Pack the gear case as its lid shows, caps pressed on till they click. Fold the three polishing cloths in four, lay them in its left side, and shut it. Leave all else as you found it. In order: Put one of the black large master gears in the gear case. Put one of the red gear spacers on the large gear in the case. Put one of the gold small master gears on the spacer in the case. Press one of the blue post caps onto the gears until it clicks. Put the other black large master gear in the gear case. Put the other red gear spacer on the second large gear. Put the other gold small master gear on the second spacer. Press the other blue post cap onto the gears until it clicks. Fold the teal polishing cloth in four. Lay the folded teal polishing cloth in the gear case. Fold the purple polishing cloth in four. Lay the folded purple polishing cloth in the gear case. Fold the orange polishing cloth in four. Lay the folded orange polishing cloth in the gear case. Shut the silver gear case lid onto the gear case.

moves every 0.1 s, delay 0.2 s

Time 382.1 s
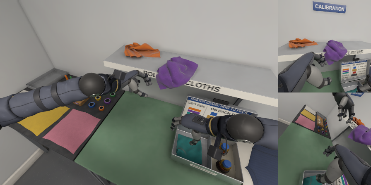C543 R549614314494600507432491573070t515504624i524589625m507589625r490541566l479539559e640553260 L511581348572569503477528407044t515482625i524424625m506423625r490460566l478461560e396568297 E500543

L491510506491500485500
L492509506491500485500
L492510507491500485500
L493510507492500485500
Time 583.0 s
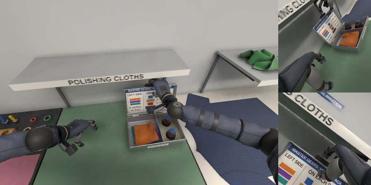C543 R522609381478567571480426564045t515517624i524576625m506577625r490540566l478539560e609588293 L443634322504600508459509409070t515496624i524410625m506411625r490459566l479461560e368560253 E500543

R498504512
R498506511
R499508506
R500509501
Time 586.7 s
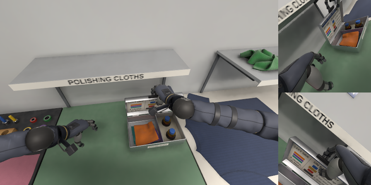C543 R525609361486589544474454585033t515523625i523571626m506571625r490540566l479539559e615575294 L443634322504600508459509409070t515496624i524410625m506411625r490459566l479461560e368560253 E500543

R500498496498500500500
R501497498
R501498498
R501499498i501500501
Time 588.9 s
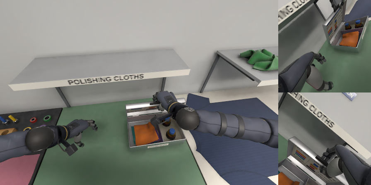C543 R526611353486588545474453584019t515531624i524566625m506564625r490540566l479539559e619578290 L443634322504600508459509409070t515496624i524410625m506411625r490459566l479461560e368560253 E500543

R502508485507500502500t501515494m500494498r500500497l501501498
R503510484507500502500t501513495i499490497l500500498
R502511484507500502500t501510496i498492498m500496499r500500497l500500498
R502511485507500502500t500506498i499495499m500499500l500500498
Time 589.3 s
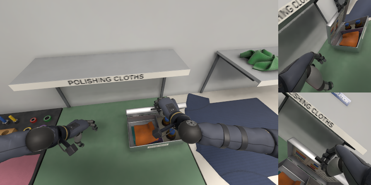C543 R527615347484583554476444579003t516540622i524559624m506558623r490540562l479540556e621582284 L443634322504600508459509409070t515496624i524410625m506411625r490459566l479461560e368560253 E500543

R502511485507500502500t500503499i499497499m500501500r500501497l500501498
R502512486507500502500t499500500i500498499m500502501l500501498
R502513486507499502500t499498501i500499500m500503501
R502513487507499502500i500498500m500501501r499502500l500501500
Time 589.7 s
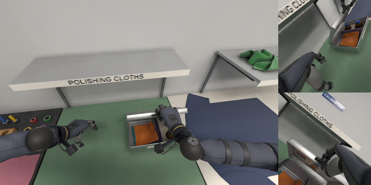C543 R528619341481576562478435573005t516539622i523559625m506558623r490540559l479540553e622588278 L443634322504600508459509409070t515496624i524410625m506411625r490459566l479461560e368560253 E500543

R502513488507500502500t500499501i500499501r499501501l500500501
R502514488507500502500t500499500r500500502l500500502e499509491
R502515489507500502500r500499503l501499503e499509492
R502514490507500502500r500500503l501499503e498510492
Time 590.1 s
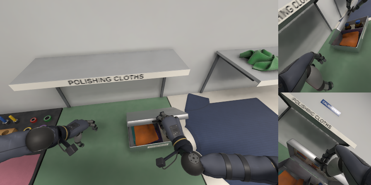C543 R529624335478568570480427565008t515536624i523558625m506560624r490542558l478541552e623593272 L443634322504600508459509409070t515496624i524410625m506411625r490459566l479461560e368560253 E500543

R502513490506500502500r500500503l501499503e497509492
R501513491505500502500t500498501i500503500m500502501r500500502l500500502e497508494
R501513491505500501500t500497501r500500502l500500502
R501512493504500501500r500500502
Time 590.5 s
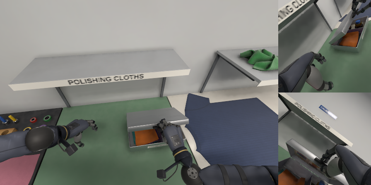C543 R530630331476560576482420557009t515534624i523558626m506560624r490541562l479540556e622596268 L443634322504600508459509409070t515496624i524410625m506411625r490459566l479461560e368560253 E500543

R501510495503500501500r500500502l500500502
R501509495502500501500r500500502
R501507496502500501500
R500505497t500501500r500499501l500499501
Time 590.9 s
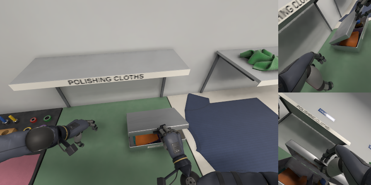C543 R530635327475555580484416552015t515531625i523561626m506561625r490541564l479540558e621600266 L443634322504600508459509409070t515496624i524410625m506411625r490459566l479461560e368560253 E500543

R500503498501500500500t499502500
R500502499
Rt500503499
hold
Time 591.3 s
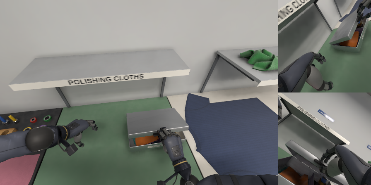C543 R531637326475553581484415550016t515530625i523561626m506561625r490540566l478539560e620601265 L443634322504600508459509409070t515496624i524410625m506411625r490459566l479461560e368560253 E500543

hold
R500501500t500499500i500504500m500504500
R500502499t500492500i500510500m500509500
R499503499499500500500t500490499
R499504500t500491499
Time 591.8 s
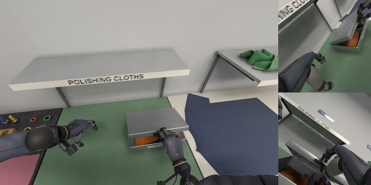C543 R531638326475553581484415550016t515531624i523562626m506562625r490540566l478539560e620601265 L443634322504600508459509409070t515496624i524410625m506411625r490459566l479461560e368560253 E500543

R500504500t500495499m500502500
R500505500
R500506500t501500500
R500507500499500500500t501502500
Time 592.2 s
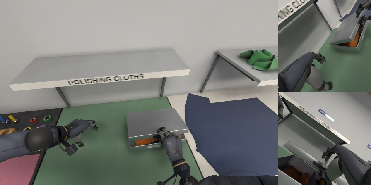C543 R530639326475553581484415551036t515519624i523571626m506570625r490540566l478539560e620602265 L443634322504600508459509409070t515496624i524410625m506411625r490459566l479461560e368560253 E500543

R500508500t500503500
R500509499t500504500
R500509498t500504500
R500509498499500499500t500504500
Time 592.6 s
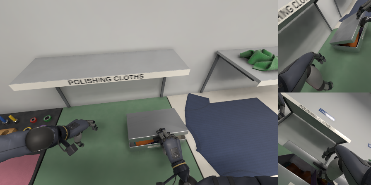C543 R530643326475554580484416552037t515519624i523571626m506571625r490540566l478539560e619603265 L443634322504600508459509409070t515496624i524410625m506411625r490459566l479461560e368560253 E500543

R500508499t500504500
R500508499t500504500
R500508499e497502503
R500508499
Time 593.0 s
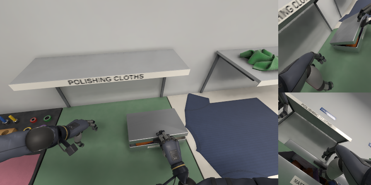C543 R530647325475555580483416552034t515522624i523571626m506571625r490540566l478539560e618604265 L443634322504600508459509409070t515496624i524410625m506411625r490459566l479461560e368560253 E500543

R500507500t500502500
R500507500499500500500
R500506500
R500505499
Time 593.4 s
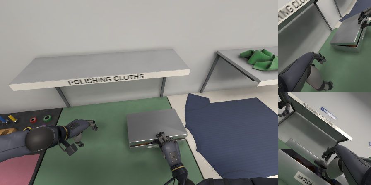C543 R530650325475555580484416552032t515524624i523571626m506571625r490540566l478539560e617605265 L443634322504600508459509409070t515496624i524410625m506411625r490459566l479461560e368560253 E500543

R500505499t500501500
R500505500
R500504500
R500504500
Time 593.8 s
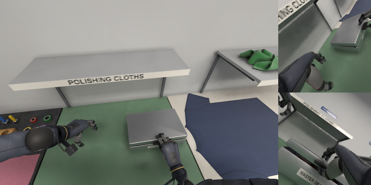C543 R530652325475555579483417553032t515524624i523571626m506571625r490540566l478539560e616606265 L443634322504600508459509409070t515496624i524410625m506411625r490459566l479461560e368560253 E500543

R500504500
R500503500
R500502500t500501500
R500502500
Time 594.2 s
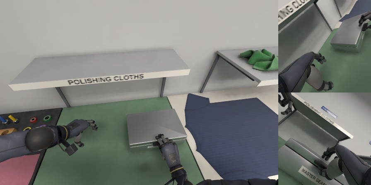C543 R530654325475555579484417553032t515523624i523571626m506571625r490540566l478539560e615607265 L443634322504600508459509409070t515496624i524410625m506411625r490459566l479461560e368560253 E500543

hold
hold
Rt500499500
hold
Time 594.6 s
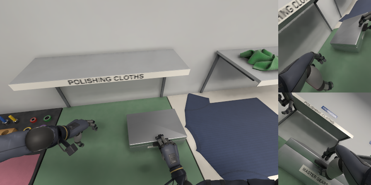C543 R530655325475555579483417553032t515523624i523571626m506571625r490540566l478539560e615607265 L443634322504600508459509409070t515496624i524410625m506411625r490459566l479461560e368560253 E500543

R501500499t500496500i500503500m500504500
R502500493499500500500t500488500i500512500m500512500
R502500486t500482500i500518500m500518500
R503499481499500499500
R504498478499500499500
R505494478496500499500
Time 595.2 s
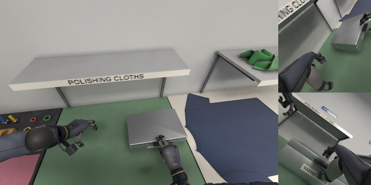C543 R531655321475556579483417554061t515509625i523585626m506585625r490540566l478539560e616607263 L443634322504600508459509409070t515496624i524410625m506411625r490459566l479461560e368560253 E500543

R507489481494500498500e514487494
R510482484492499498500e519480495
R513477488491499498500e522475494
R514475491490499497500
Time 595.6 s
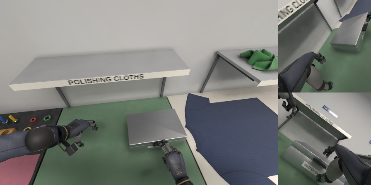C543 R534652312477562575481422559070t515504624i523589626m506589625r490540566l478539560e620604259 L443634322504600508459509409070t515496624i524410625m506411625r490459566l479461560e368560253 E500543

R513475493490499497500
R512476494490499497500
R511477496490499497500
R510480497491499497500
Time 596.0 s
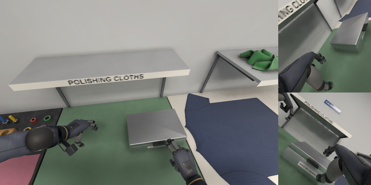C543 R540642307479574564477433570070t515504624i523589626m506589625r490540566l478539560e629593257 L443634322504600508459509409070t515496624i524410625m506411625r490459566l479461560e368560253 E500543

R508482498492499497500
R506486499494500498500
R505491500496500499500
R503496500
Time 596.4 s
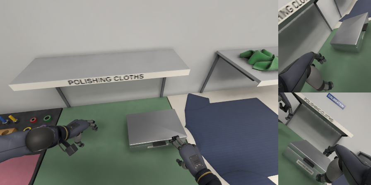C543 R544634306482583553473444578070t515504624i523589626m506589625r490540566l478539560e636582254 L443634322504600508459509409070t515496624i524410625m506411625r490459566l479461560e368560253 E500543

hold
hold
hold
hold
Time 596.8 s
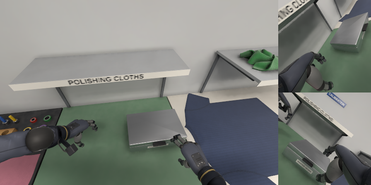C543 R545632306482584551473446580070t515504624i523589626m506589625r490540566l478539560e637579253 L443634322504600508459509409070t515496624i524410625m506411625r490459566l479461560e368560253 E500543

hold
hold
hold
hold
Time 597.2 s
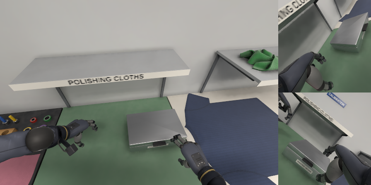C543 R545632306482584551473446579070t515504624i523589626m506589625r490540566l478539560e637579253 L443634322504600508459509409070t515496624i524410625m506411625r490459566l479461560e368560253 E500543

hold
hold
hold
hold
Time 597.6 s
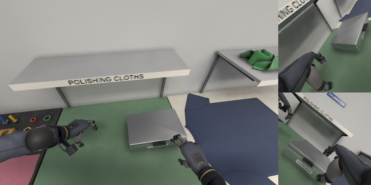C543 R545632306482584551473446579070t515504624i523589626m506589625r490540566l478539560e637579253 L443634322504600508459509409070t515496624i524410625m506411625r490459566l479461560e368560253 E500543

done
